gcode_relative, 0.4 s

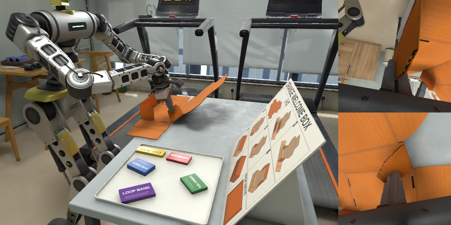R 518 29 826, 20 33 -92, 7 -94 -33, 0. L 376 203 815, 3 -73 -68, 100 1 4, 3. Base. Camera 836 -936 1219, -30 88 -38, 95 32 -1

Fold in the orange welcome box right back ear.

T1 G91 G1 X13.0 Y19.0 Z-14.9 A-6.3 B-1.9 C-1.2 S0.0
T2 G91 G1 X0.0 Y0.0 Z0.0 A0.0 B0.0 C0.0 S0.0
